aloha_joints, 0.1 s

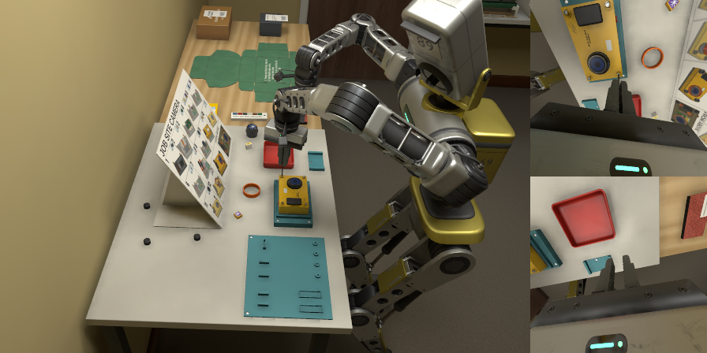R joints 103 69 -100 123 -85 89 -126, 360 -270 123, 0 0 -100, 0 -100 0, 16. L joints 123 -4 -127 86 131 -60 137, 419 -45 119, 0 -1 -100, 93 -36 1, 2. Torso joints 377. Base. Camera 476 947 942, 0 -75 -67, -100 -3 4
[2.144, -0.062, -2.209, 1.506, 2.289, -1.050, 2.384, 0.02, 1.804, 1.199, -1.747, 2.148, -1.477, 1.556, -2.204, 0.15, 0.377, 0.000, 0.000, 0.000]

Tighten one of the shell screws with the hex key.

[2.128, -0.074, -2.212, 1.496, 2.277, -1.055, 2.365, 0.00, 1.803, 1.198, -1.747, 2.145, -1.477, 1.555, -2.205, 0.15, 0.377, 0.000, 0.000, 0.000]
